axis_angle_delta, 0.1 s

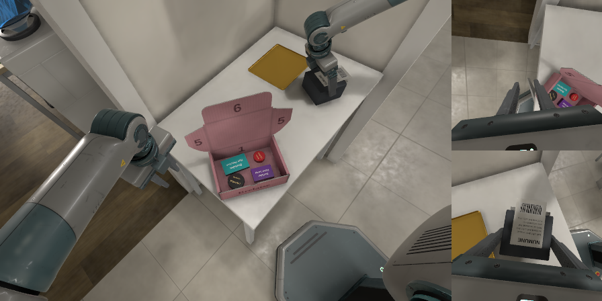R 615 -329 860, -10 -33 -94, -96 29 0, 120. L 580 340 982, 9 -4 -99, 40 -91 8, 40. Base. Camera 267 304 1539, 44 -21 -88, -58 -81 -10

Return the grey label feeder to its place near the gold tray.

right position: 0.5 -0.6 1.0; rotation: 0.00 -0.02 -1.00 7.2; gripper: 11.0
left position: -0.1 0.0 0.1; rotation: -0.63 -0.77 0.09 0.1
base: 0.0 0.0 0.0
